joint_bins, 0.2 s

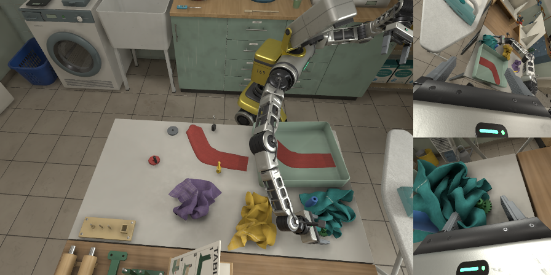R joints 82 77 -121 46 1 61 -105, 463 -582 819, 67 47 -58, 57 -82 0, 80. L joints 88 41 -38 102 -70 85 26, 420 88 1202, 21 -79 -57, -74 -52 43, 110. Torso joints 336. Base. Camera 248 -1082 1835, -33 51 -80, 85 53 -1

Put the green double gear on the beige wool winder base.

127 125 129 128 129 125 129 184 128 128 128 128 128 128 128 255 128 128 128 128
